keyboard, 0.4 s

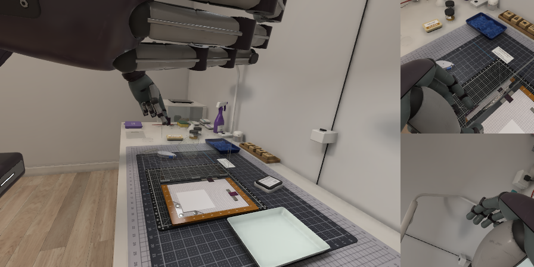R -18 -70 195, 45 -14 88, 89 10 -44, 114, tips 15 -24 137, 21 109 141, 4 109 141, -13 110 136, -28 111 118. L -97 133 585, 49 83 -26, -1 -29 -96, 10, tips 15 -23 139, 15 -61 141, 7 -35 80, -9 -32 70, -22 -32 63. Camera 366, 2 27 96, 100 -8 0

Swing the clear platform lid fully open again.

R> s1 L> d31 f27 s77 i21 e13 j2
